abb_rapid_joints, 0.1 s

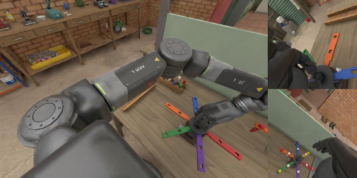R joints 118 53 -60 98 -94 112 -138, 416 -288 509, 0 0 -100, 100 0 0, 96, tips 15 -12 123, 21 106 124, 4 106 125, -13 107 122, -28 104 102. L joints 94 -3 -102 65 -63 115 25, 399 -5 151, -7 -1 -100, 72 -69 -4, 22, tips 16 -27 124, 21 -64 126, 4 -64 126, -13 -57 122, -28 -60 110. Torso joints 320. Base. Head 45 48. Camera 59 53 589, 45 47 -75, 71 -71 -2
T_ROB_R: MoveAbsJ [118.0,53.2,-60.4,98.0,-93.7,111.9,-137.6], vmax, fine, tool0;
T_ROB_R: g_MoveTo 96.0;
T_ROB_R: Set_thumb [15.0,-12.0,123.1];
T_ROB_R: Set_index [21.1,105.6,124.2];
T_ROB_R: Set_middle [4.0,106.3,125.3];
T_ROB_R: Set_ring [-12.5,106.7,121.6];
T_ROB_R: Set_little [-28.1,104.4,102.2];
T_ROB_L: MoveAbsJ [94.4,-3.4,-102.5,64.9,-62.9,114.7,24.8], vmax, fine, tool0;
T_ROB_L: g_MoveTo 21.8;
T_ROB_L: Set_thumb [15.6,-27.2,124.4];
T_ROB_L: Set_index [21.5,-63.6,125.6];
T_ROB_L: Set_middle [3.8,-64.4,125.7];
T_ROB_L: Set_ring [-12.6,-56.9,122.0];
T_ROB_L: Set_little [-28.1,-59.7,109.6];
Set_torso [320.0];
Set_base [0.0,0.0,0.0];
Set_head [45.0,48.1];

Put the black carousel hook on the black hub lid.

T_ROB_R: MoveAbsJ [118.0,53.1,-60.3,98.0,-93.7,112.0,-137.6], vmax, fine, tool0;
T_ROB_L: MoveAbsJ [100.4,-3.4,-104.4,65.0,-55.7,115.0,26.5], vmax, fine, tool0;
T_ROB_L: g_MoveTo 26.8;
T_ROB_L: Set_thumb [15.6,-26.0,124.4];
T_ROB_L: Set_index [21.5,-66.2,125.7];
T_ROB_L: Set_middle [3.8,-66.9,125.8];
T_ROB_L: Set_ring [-12.6,-62.4,122.0];
T_ROB_L: Set_little [-28.1,-65.2,109.6];
Set_head [44.9,48.0];
